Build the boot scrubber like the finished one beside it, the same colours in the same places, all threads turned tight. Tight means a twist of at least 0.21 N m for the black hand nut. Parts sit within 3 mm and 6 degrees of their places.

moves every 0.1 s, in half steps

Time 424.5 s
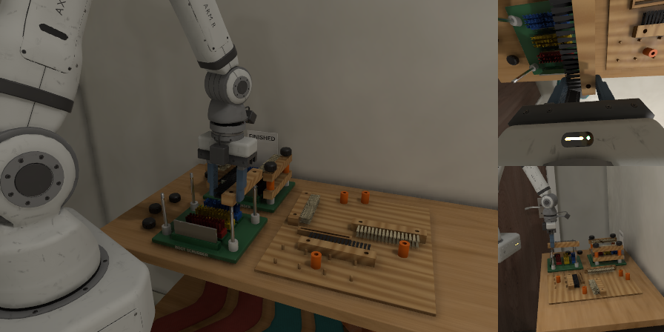C522 R484592422494600499591505459051e455455386

R500508500
R500510500
R500510500
R500510500
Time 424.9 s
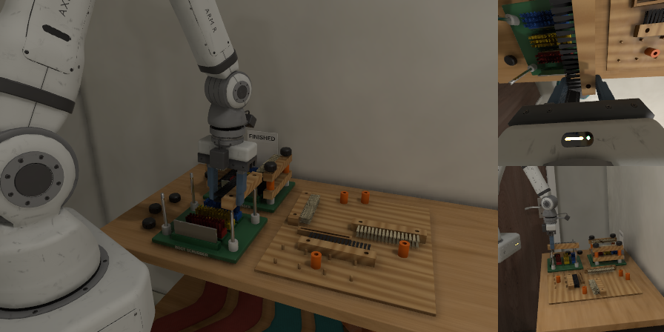C522 R484595422494600499591505460051e456456387

R502510501
R504510502
R504512502
R503516499
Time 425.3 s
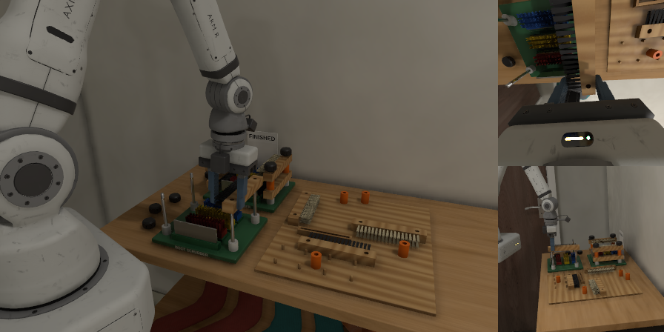C522 R484597422493600499591505459051e458457389

R501518498502500494500
R501516498502500490500
R500510500
hold
